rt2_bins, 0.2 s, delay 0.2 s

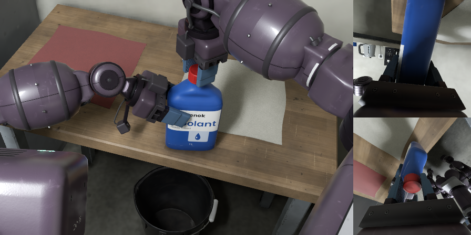R 749 -55 982, 1 -1 -100, -68 -73 0, 38. L 742 -28 876, 21 -88 -42, 97 24 0, 57. Camera 129 -145 1519, 67 14 -73, 26 -96 5

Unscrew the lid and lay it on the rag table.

0 128 128 128 127 130 208 174 128 128 128 128 128 128 118
